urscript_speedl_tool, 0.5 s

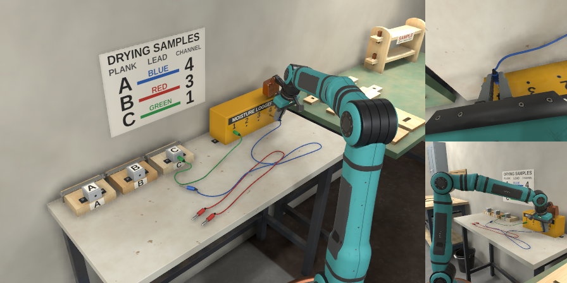R 280 860 1503, -21 95 24, -76 0 -65, 13. Camera 919, 0 55 84, 100 -1 0

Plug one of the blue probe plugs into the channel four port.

speedl(in_tool([-0.048, 0.001, 0.015, 0.00, 0.00, 0.00]), a=5)
rq_move(254)
